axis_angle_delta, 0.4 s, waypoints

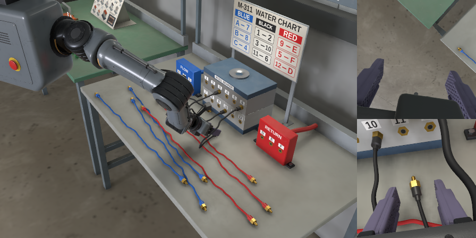R 368 -570 833, 70 -34 -62, -44 -90 -1, 52. L 535 396 1315, 0 0 -100, 0 -100 0, 94. Base. Camera -764 -975 1771, 72 36 -59, 44 -90 -1

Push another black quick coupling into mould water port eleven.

right position: 1.7 -0.5 -2.4; rotation: -0.06 -0.12 0.99 5.1; gripper: 2.9
left position: 0.0 0.0 0.0
base: 0.0 0.0 0.0
